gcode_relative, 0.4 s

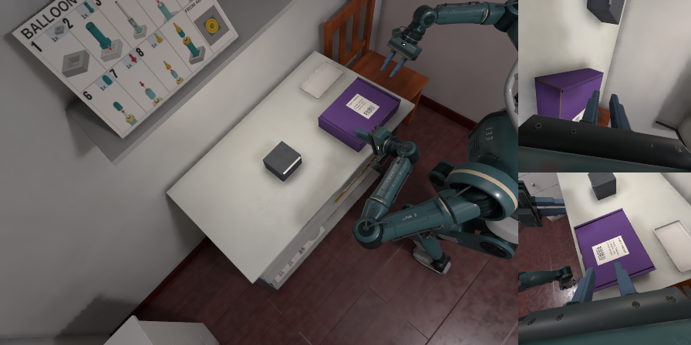R 527 -87 218, 12 63 -77, 98 -19 0, 35. L 467 176 161, 93 -4 -37, 37 -1 93, 19. Base. Camera 138 767 1247, 43 -19 -88, -72 -67 -20

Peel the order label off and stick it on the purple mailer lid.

T2 G91 G1 X1.8 Y49.2 Z8.1 A1.1 B12.1 C-6.7 S51.8
